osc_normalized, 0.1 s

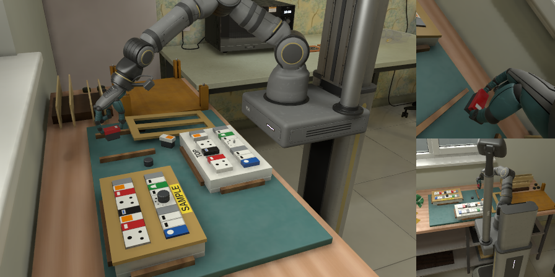R 634 47 905, 0 -1 -100, 98 20 -1, 25, tips 13 13 105, 13 63 105, 6 38 53. Base. Camera 681 949 1321, -30 -83 -46, -94 34 0

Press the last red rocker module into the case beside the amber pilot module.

[-0.035, 0.012, 0.010, 0.006, -0.001, 0.119, 0.76, 0.000, 0.000, 0.000, 0.000, 0.000, 0.000, 0.000, 0.000, 0.000, 0.000, 0.000, 0.000]
